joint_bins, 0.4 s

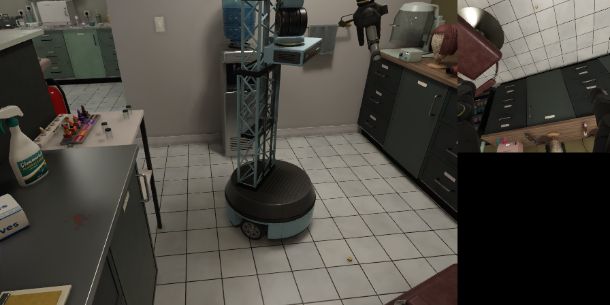R joints 54 7 12 126 26 41 -164, 492 -277 1229, 31 14 -94, -25 97 6, 152, tips 0 -93 176, 30 123 159, 0 91 178, -30 125 157. Torso joints 642. Base. Camera 602 -1604 1486, -43 75 -50, 87 49 -2

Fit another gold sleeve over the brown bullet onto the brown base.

128 129 128 129 129 126 127 255 128 128 128 128 128 128 128 128 128 128 128 128 98 128 128 128
